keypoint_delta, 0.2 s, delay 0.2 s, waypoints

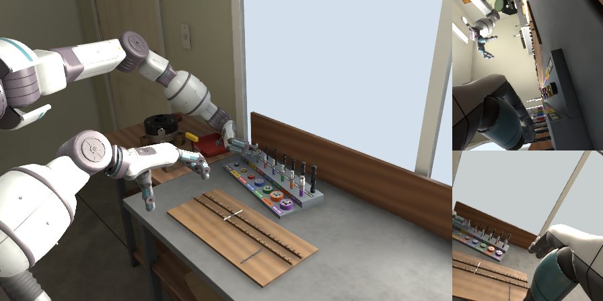R -145 508 857, 27 92 29, 83 -37 42, 119, tips 21 -14 152, 30 130 154, 6 130 154. L 75 711 1433, 87 29 -40, 36 19 91, 0, tips 22 -47 153, 25 -67 154, 9 -56 79. Base. Camera 790, -2 44 90, 100 5 0

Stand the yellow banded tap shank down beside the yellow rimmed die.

R500500500500500501501500499t500500500i500500500m500500500 L500502500t503487496i502512496m500500500 B501500501
